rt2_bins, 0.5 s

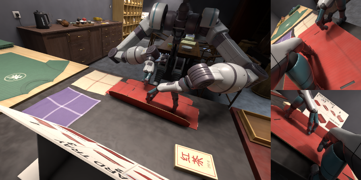R 572 -79 833, 33 2 -94, 94 6 34, 28, tips 24 25 133, 25 91 135, 8 54 93. L 722 60 840, 2 -3 -100, 8 100 -3, 119, tips 22 13 150, 30 -128 154, 6 -130 155. Base. Camera 1273 85 1271, -78 -27 -56, -38 92 10

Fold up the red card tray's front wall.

0 133 127 128 128 128 128 198 127 129 128 128 128 128 128 128 128 128 128 128 128 128 128 25 128 128 128 128 128 128 128 128 128 128 128 128
